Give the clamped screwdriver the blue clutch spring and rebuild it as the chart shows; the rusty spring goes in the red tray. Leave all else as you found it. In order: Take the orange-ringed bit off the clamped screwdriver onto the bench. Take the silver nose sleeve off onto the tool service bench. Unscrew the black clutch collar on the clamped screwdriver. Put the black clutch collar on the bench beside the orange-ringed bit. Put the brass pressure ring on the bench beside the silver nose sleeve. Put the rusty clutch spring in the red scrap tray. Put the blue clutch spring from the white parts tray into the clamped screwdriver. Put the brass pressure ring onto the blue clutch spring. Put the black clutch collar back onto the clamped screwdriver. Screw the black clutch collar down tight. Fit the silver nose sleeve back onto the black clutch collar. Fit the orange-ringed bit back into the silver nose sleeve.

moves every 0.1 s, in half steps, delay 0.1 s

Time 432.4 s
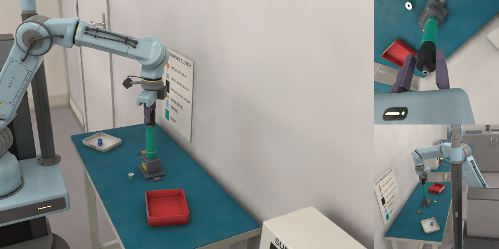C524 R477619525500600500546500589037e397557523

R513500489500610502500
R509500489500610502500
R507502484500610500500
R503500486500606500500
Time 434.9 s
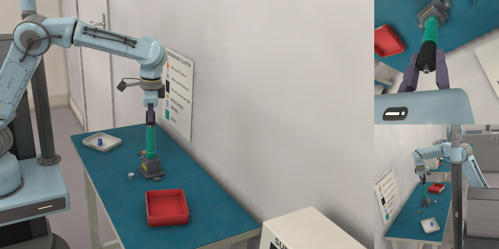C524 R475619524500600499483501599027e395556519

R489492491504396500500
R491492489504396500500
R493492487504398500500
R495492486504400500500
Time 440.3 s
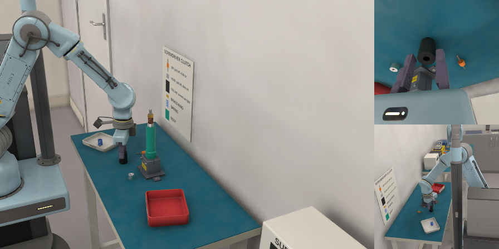C524 R451658539499600500504500600036e392554527

R508448474502562506500
R510466467501578508500
R511476465503582508500
R511476463505584508500
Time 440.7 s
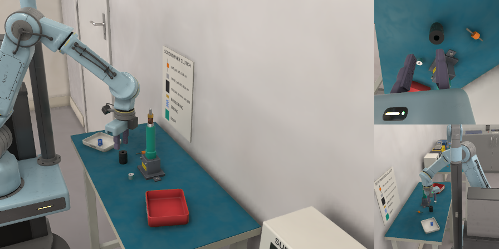C524 R453647533496600503552500586036e387552527

R513474463507584509500
R515470463510582507500
R517464463512580507500
R519458463516582505500
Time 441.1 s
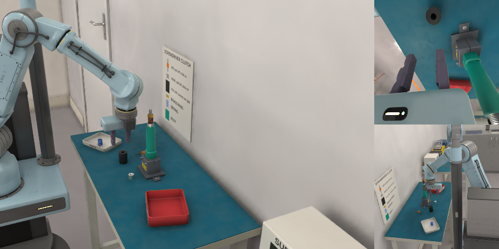C524 R455641525495599513592500538036e387551524

R522450468520580503500
R528438470524578500500e484494493
R534426476528574496500
R537416483531570490500
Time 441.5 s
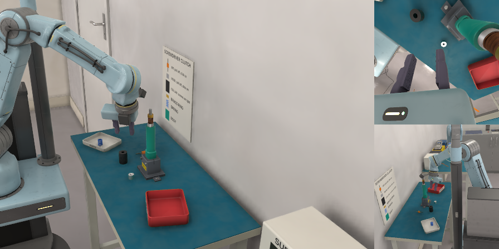C524 R461629518507595529598500478036e384550522

R539410483531570484500
R539414487529566482500
R542436497523556482500
R544470507517544483500
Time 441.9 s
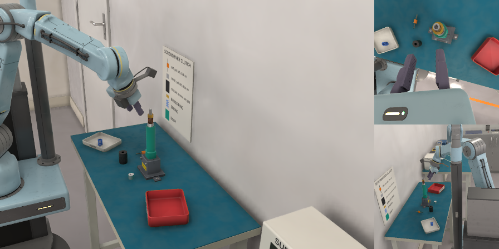C524 R469610515536585539574500433036e377548520

R537510517509524491500
R529536520502508496500
R523540520
R513526513
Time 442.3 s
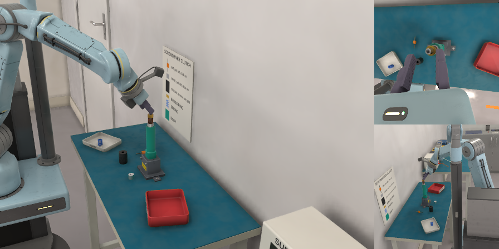C524 R477613518547580538562501422036e378548521

R506510506
R502504502
hold
hold
R498500502500500500464
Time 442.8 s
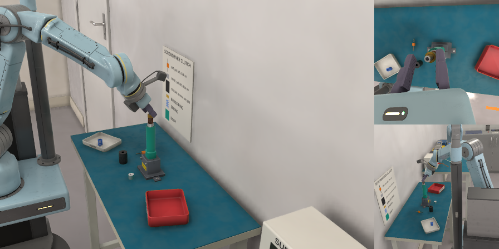C524 R478615519547580538562500422036e380549522

R498500504
hold
hold
hold
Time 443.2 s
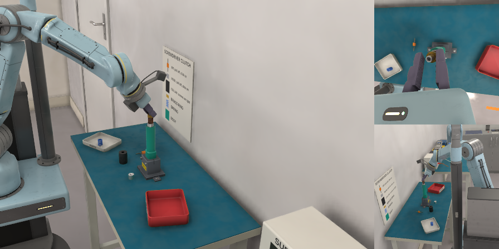C524 R478615520547580538562500422018e380549522

R498498500
R500486498
R500470498
R500452498
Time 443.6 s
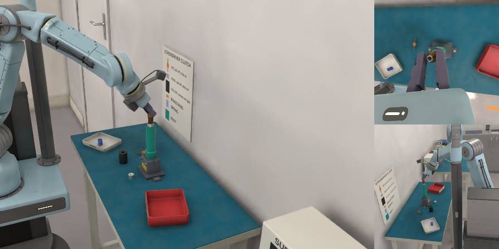C524 R478614520547580538562500422017e379548522

R494446494
R478480468500502500500
R462526443500506500500
R457556431500508500500
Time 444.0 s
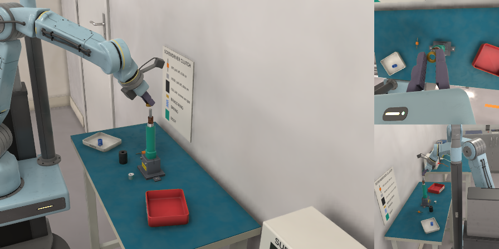C524 R476606517547580537562500422017e376547521

R461568433500510500500
R476582442500510500500
R489592453500512500500
R503598462500512500500
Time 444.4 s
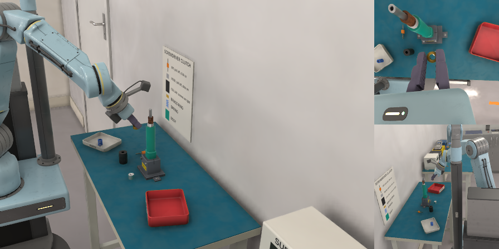C524 R468620503550580534556500417017e375547518

R510600469500512500500
R514600473500512500500e563526484
R514598475500512500500
R509590481498508500500
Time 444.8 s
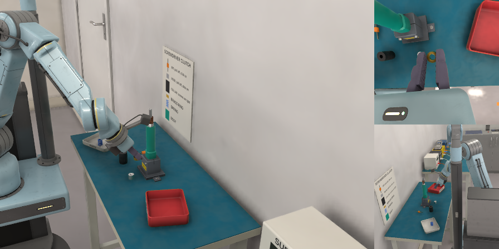C524 R469642496552580530549501413017e387552514

R505580488498506500500
R502562498
R500548498
R500530500
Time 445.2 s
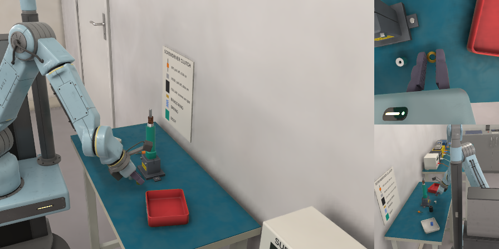C524 R471661493554580526544500410017e399559508

R500520500
hold
hold
hold
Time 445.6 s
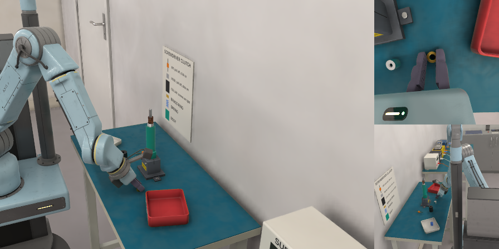C524 R471665493554580527544500410017e401560507

R500500500500500500512
hold
hold
hold
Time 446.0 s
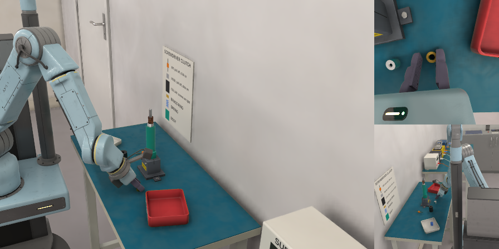C524 R471665493554580527544500410029e401560507

hold
R502500498
R502492496
R500482498
R500462506500498500500
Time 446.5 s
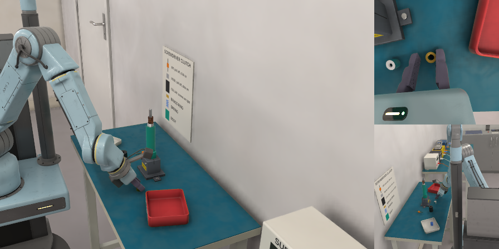C524 R471664492554580527544500410029e400560507

R501438514502494500500
R500420524502492498500
R500412532500492498500
R499408538500490498500
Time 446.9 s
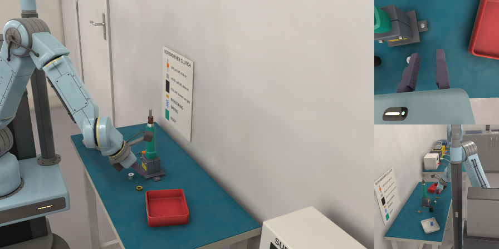C524 R471649496553579530548500412029e393555511

R499408538500488498500
R499408538500488500500
R501408538502488500500
R501410538502490498500
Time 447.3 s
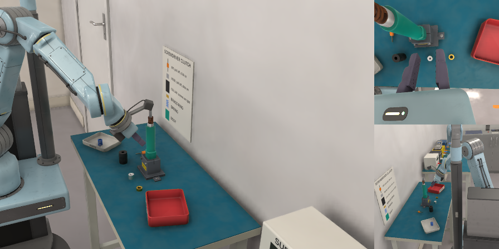C524 R471629505551579534555500417029e382549517

R499410538502490498500
R505428540500490498500
R519468541500492500500
R527504538502494500500
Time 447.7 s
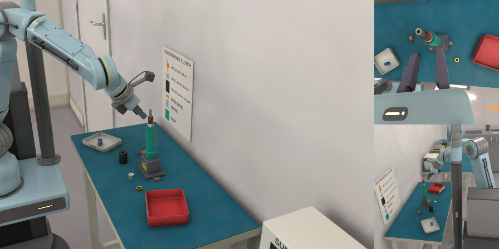C524 R472612513550578538561500421029e374546519

R528528528
R521532520
R515526515
R510514507
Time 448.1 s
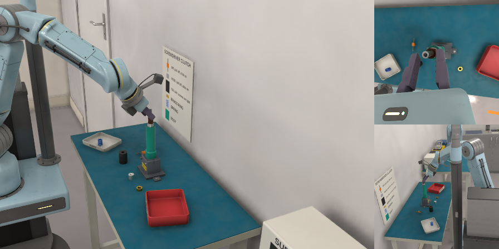C524 R477617519549578540563501422029e379548520

R504506502
R500502500
hold
hold
R498500500500500500471
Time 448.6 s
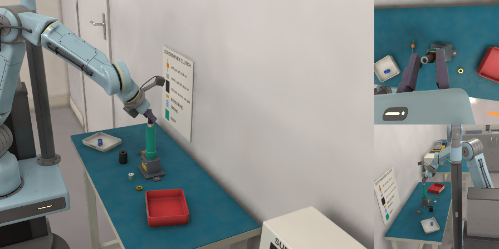C524 R478619520549578540563500422029e381549521

R498500502
hold
R500498502
R500486500
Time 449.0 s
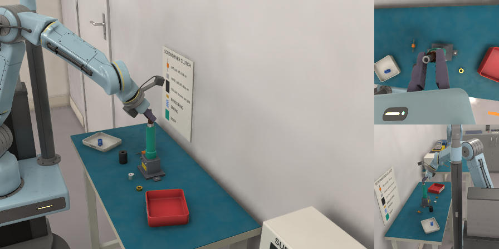C524 R478619520549578540563500422016e380549521

R500468500
R500450498
R500440496
R503440484498504500500
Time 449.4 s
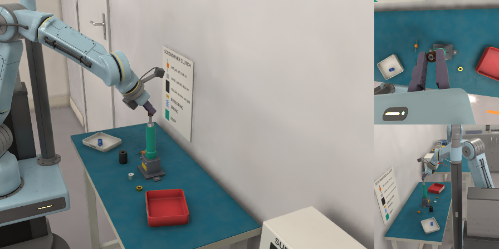C524 R478611520549578540563501422016e378548521

R505450464498508500500
R507482432500514500500
R513516409500520500500e523510488
R521546405500518500500
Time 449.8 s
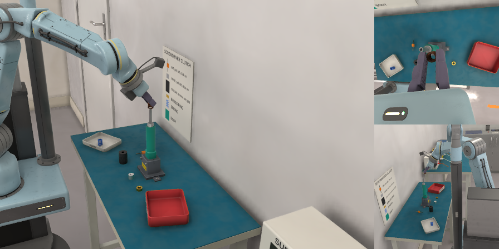C524 R479603509552578535556500417016e377547520

R524564417500516498500
R526576422500514498500
R527580428500512500500
R527582428500512500500
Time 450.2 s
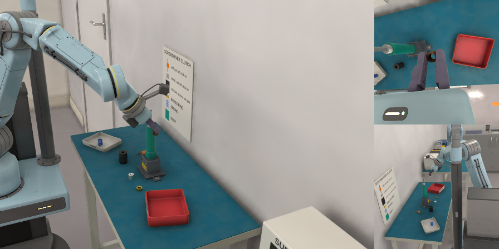C524 R484618491556578529546500411016e387552515

R527580428500514500500
R525578430498514500500
R525580432498512500500
R520578443500510500500
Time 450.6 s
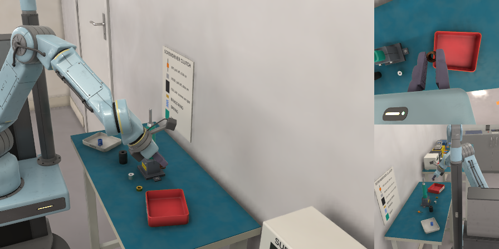C524 R490635475558578523538500407016e399560507

R517578455500508500500
R510560477
R503540490500502498500
R500518498
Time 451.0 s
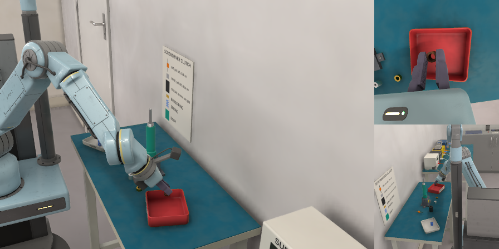C524 R493650467559578521533500406016e408568500

R500506500
hold
hold
R500514500
R500530500
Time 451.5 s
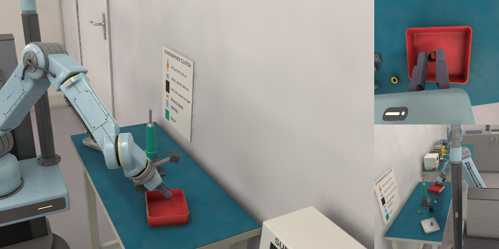C524 R493652467560578521533500406016e408569499

R500542500
R498542500
R498534500
R500522502
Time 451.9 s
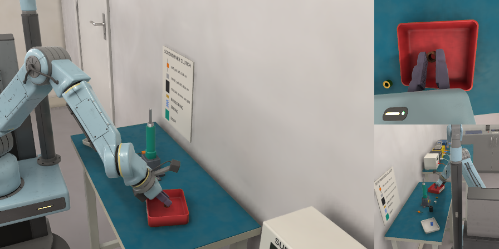C524 R492660467560578521533500406016e411571497

R500510500
hold
hold
hold
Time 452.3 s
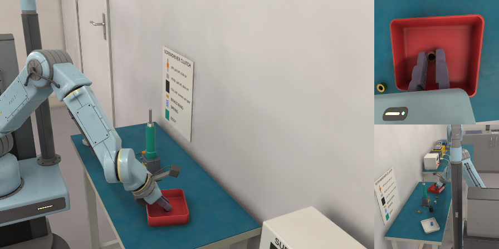C524 R492662467560577521533500406016e411573496

R500502500500500502510
R500500500
R502498498500500500500
R502496496
R500486496
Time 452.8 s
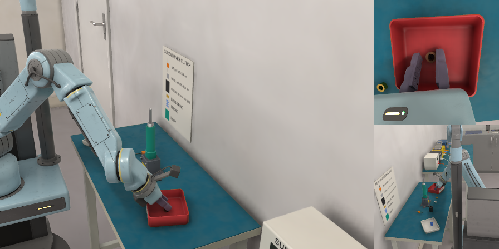C524 R493662467559578521533500406026e412573496

R498472500
R491454515500496500500
R480446533500490500500
R462460555500482500500
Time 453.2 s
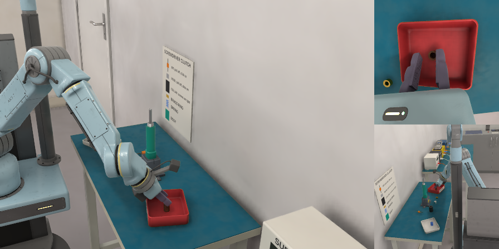C524 R492657467559578521534500406026e409570498

R447484574500476502500e462462529
R440494586500472502500
R440496588498472502500
R440496586498472502500
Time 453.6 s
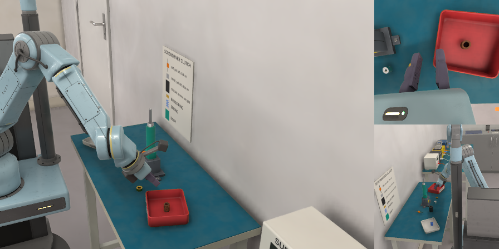C524 R482651483554578531549500413026e401561504

R440496588500472502500
R438498586500472502500
R440498588500472502500
R440496586500472502500
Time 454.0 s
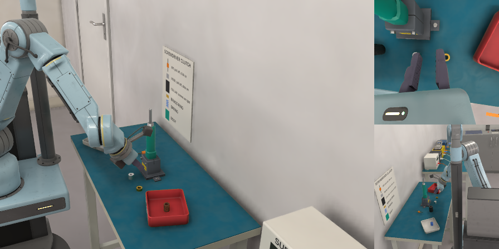C524 R467650504545579541568500427026e389554510

R440496586500472502500
R438496588500472502500
R438496586498472500500
R440496584498472500500
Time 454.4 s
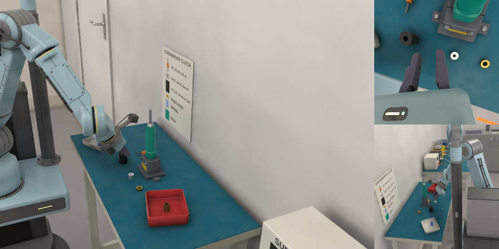C524 R455649521536580548580500441026e383550514

R440498586500472502500
R440498586500472502500
R438496584500472502500
R438496586498472502500
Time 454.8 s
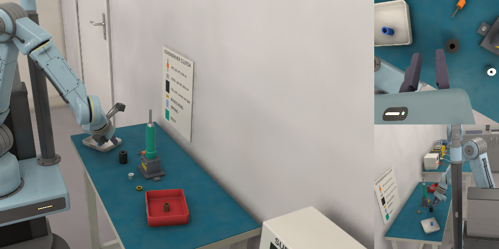C524 R442649539525580554591500459026e375547520

R440500584498474502500
R447514574500476500500
R458530557500480500500
R476536532
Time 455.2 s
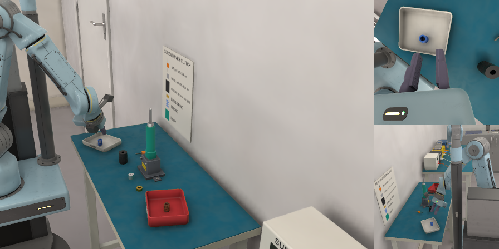C524 R429649557513581557597500477026e370545524

R491530511
R498516502
R500504500500498500500
R500500500
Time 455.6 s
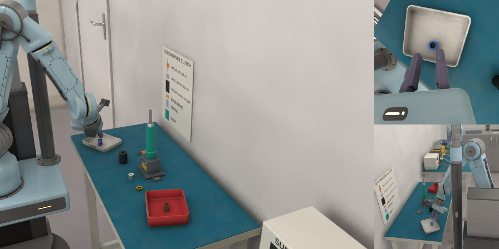C524 R426656562511581557598500482026e375547525

hold
hold
R504506504
R505516508
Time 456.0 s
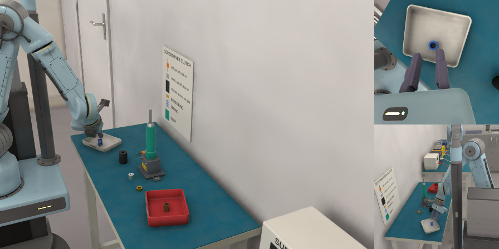C524 R426656562510581557598500483026e375547525

R507524515
R507528517e533512512
R505524514
R501516512
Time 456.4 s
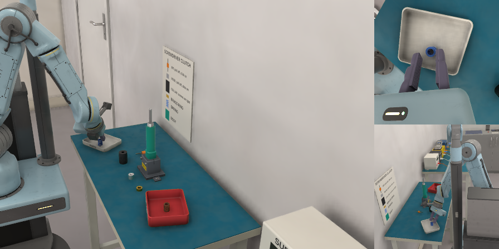C524 R427660565510581557598500483026e381549526

hold
R500502502
hold
hold
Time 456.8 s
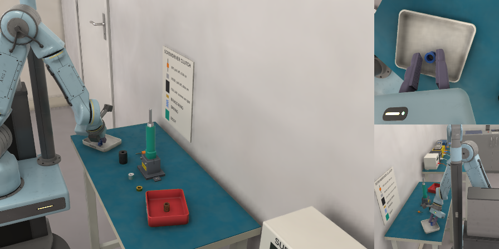C524 R427663566510581557598500483026e383550527

R498500500502502500474
R496500500
R496500500500500500500
R498498500
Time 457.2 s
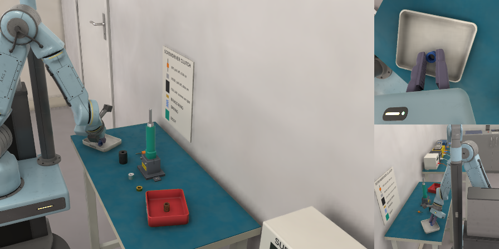C524 R427663566511581558598500482017e383550527

R500486500
R502468498
R511444489500504500500
R526426478500510500500
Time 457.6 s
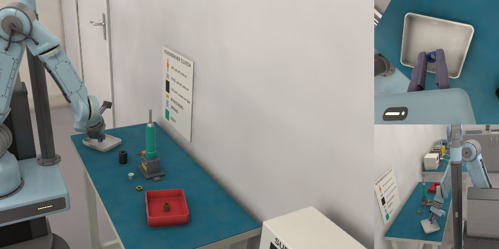C524 R427658566511581557598500482016e380548527

R541420461500516500500
R554424450500520500500
R560426446500522502500
R562424446500522500500
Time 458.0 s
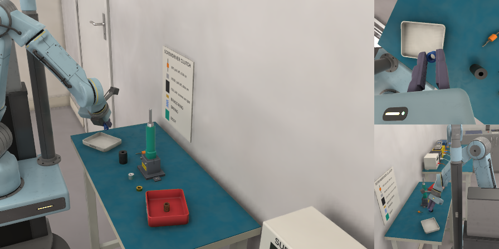C524 R437641557518581556595500469016e368545525

R560424444500522500500
R560428444500522500500
R564432442498524500500
R566434443498526500500
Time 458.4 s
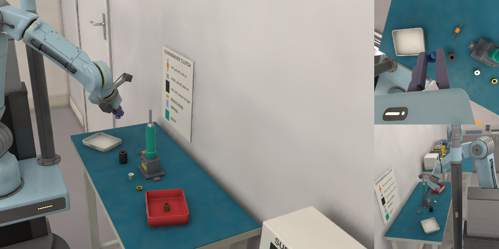C524 R450624544527581552589501454016e365544523

R566436443500528500500
R568438443500530498500
R570442441500530498500
R568446441500530500500
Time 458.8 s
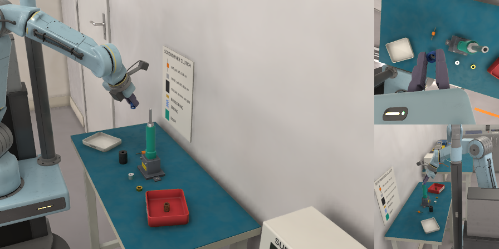C524 R465610531537581544576500435016e368545521

R564460446500528500500
R553476456500522500500
R532504474500512500500
R511522491
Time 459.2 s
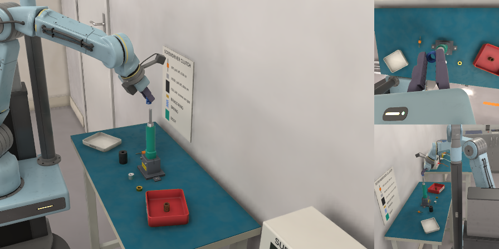C524 R477603520544582537563501423016e376547520

R500518500498502498500
hold
R498500500500500500500
hold
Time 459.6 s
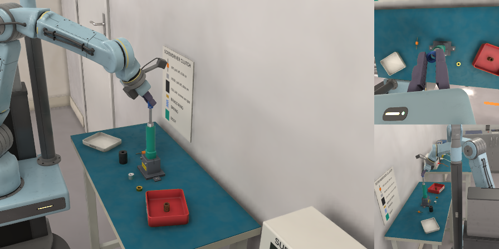C524 R478606520546581536562500422016e377547519

hold
R500504502
R500508502
R500510500
